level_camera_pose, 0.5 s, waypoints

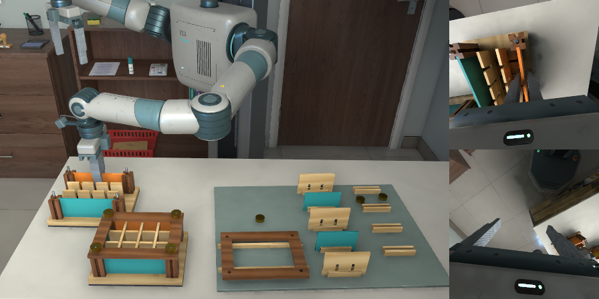R -510 491 1391, 0 100 0, 77 0 -63, 128. L -359 753 1028, 1 100 0, 2 0 100, 18. Base. Camera 801, 1 52 85, 100 -1 0
R372623598500600500577500437128 L410688507501600500502500600018 B500500500

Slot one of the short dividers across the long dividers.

L412676507500600500502500600018
